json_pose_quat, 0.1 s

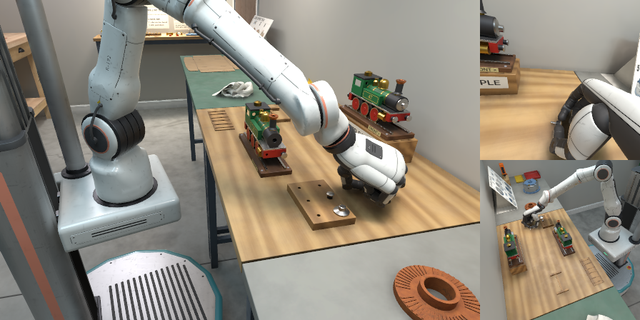R 568 -369 852, 29 24 -93, 72 -69 5, 1, tips 24 49 154, 26 81 156, 9 62 99, -14 57 88, -30 57 79. Base. Camera 39 -773 1260, 38 79 -48, 90 -43 1
{"arm": {"position": [0.568, -0.369, 0.852], "rotation": [0.054, -0.900, -0.391, -0.183], "gripper": 0.001, "thumb": [0.024, 0.049, 0.154], "index": [0.026, 0.081, 0.156], "middle": [0.009, 0.062, 0.099], "ring": [-0.014, 0.057, 0.088], "little": [-0.030, 0.057, 0.079]}, "base": [0.000, 0.000, 0.000]}

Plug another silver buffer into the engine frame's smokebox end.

{"arm": {"position": [0.568, -0.370, 0.860], "gripper": 0.000, "thumb": [0.024, 0.050, 0.154], "index": [0.026, 0.079, 0.156], "middle": [0.009, 0.062, 0.097], "ring": [-0.014, 0.058, 0.086], "little": [-0.030, 0.057, 0.078]}}
